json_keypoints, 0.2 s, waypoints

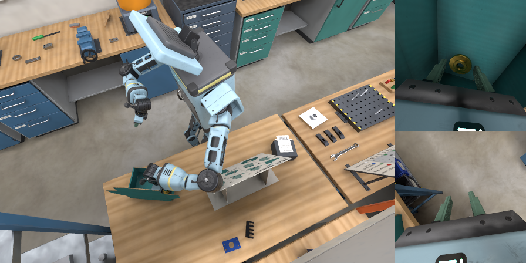R 405 -94 129, 39 -25 -89, -50 -87 2, 40. L 425 349 23, -5 22 -97, -57 -81 -16, 64. Base. Camera 346 689 1151, -21 -45 -87, -88 48 -4
{"right": {"points": [357.9, -64.7, 235.5, 419.8, -68.3, 128.4, 389.9, -119.9, 129.6]}, "left": {"points": [430.6, 322.9, 139.8, 401.4, 315.2, 16.3, 449.0, 383.2, 29.3]}, "base": [0.0, 0.0, 0.000]}

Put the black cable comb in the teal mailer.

{"right": {"points": [357.8, -65.4, 234.8, 419.8, -68.8, 127.9, 390.0, -120.5, 128.9]}, "left": {"points": [431.1, 321.1, 162.8, 401.6, 313.0, 39.4, 448.7, 381.3, 52.2]}}
